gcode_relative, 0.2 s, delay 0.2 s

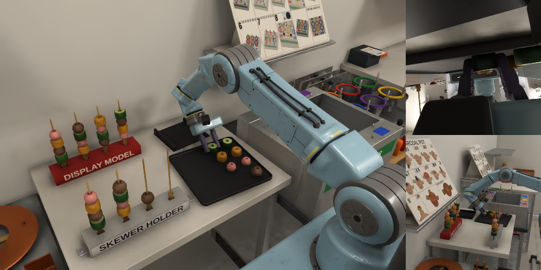R 596 -27 21, -65 1 -76, -1 -100 0, 31. Base. Camera -94 481 669, 67 -47 -57, -57 -82 0

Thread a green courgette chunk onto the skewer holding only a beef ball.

G91 G1 X-10.0 Y21.5 Z35.2 A0.0 B0.0 C0.0 S25.0
